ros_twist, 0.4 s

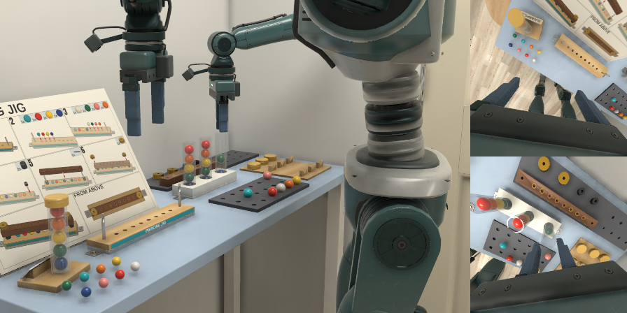R 388 -415 148, 0 0 -100, 39 -92 0, 32. L 399 122 250, 0 0 -100, 0 -100 0, 110. Base. Camera 48 1101 431, 19 -95 -23, -98 -20 0

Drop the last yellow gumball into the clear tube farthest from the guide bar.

right_twist: {linear: {x: -0.016, y: 0.000, z: 0.039}, angular: {x: 0.00, y: 0.00, z: 0.00}}
right_gripper: {position: 0.032}
left_twist: {linear: {x: 0.000, y: 0.000, z: 0.000}, angular: {x: 0.00, y: 0.00, z: 0.00}}
left_gripper: {position: 0.110}
cmd_vel: {linear: {x: 0.000, y: 0.000}, angular: {z: 0.000}}
